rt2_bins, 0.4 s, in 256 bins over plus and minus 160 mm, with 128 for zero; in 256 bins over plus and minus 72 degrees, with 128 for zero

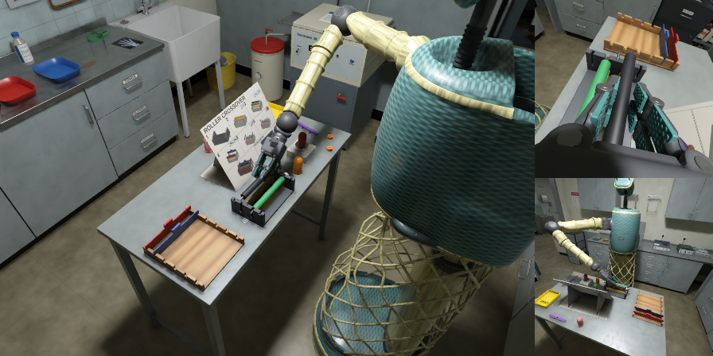R 589 19 119, 13 80 -58, 99 -16 0, 24. Base. Camera 134 951 1105, 30 -65 -70, -91 -42 0

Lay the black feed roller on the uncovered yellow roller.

0 128 128 125 128 128 128 255 128 128 128
